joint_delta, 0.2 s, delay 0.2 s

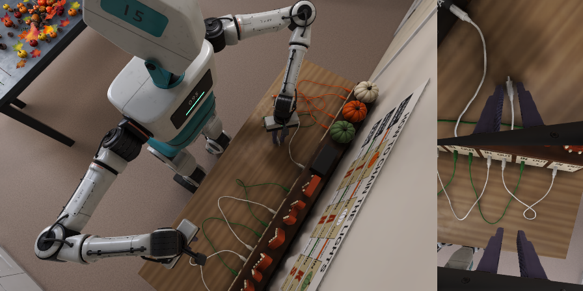R joints 126 80 -113 119 100 -95 39, 370 -371 231, 6 0 -100, 0 -100 0, 26. L joints 93 48 -121 118 72 -55 29, 407 180 18, 13 -13 -98, -71 -70 0, 25. Torso joints 383. Base. Camera 493 -247 1123, -25 22 -94, 82 57 -9

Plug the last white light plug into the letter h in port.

L497498500496500502498475 B500500500
